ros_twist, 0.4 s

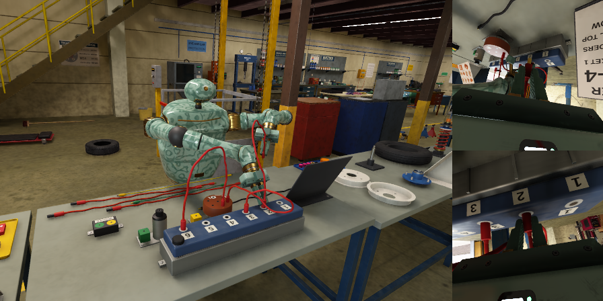R 741 1 121, 71 -1 -70, 1 100 0, 15. L 528 158 235, 49 -50 -71, 71 70 0, 11. Base. Camera 1465 -624 627, -81 50 -31, 50 86 6

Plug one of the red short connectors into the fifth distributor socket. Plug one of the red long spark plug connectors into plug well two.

right_twist: {linear: {x: 0.000, y: 0.000, z: 0.002}, angular: {x: 0.01, y: -0.01, z: 0.00}}
right_gripper: {position: 0.028}
left_twist: {linear: {x: 0.000, y: 0.000, z: 0.000}, angular: {x: 0.00, y: 0.00, z: 0.00}}
left_gripper: {position: 0.000}
cmd_vel: {linear: {x: 0.000, y: 0.000}, angular: {z: 0.000}}
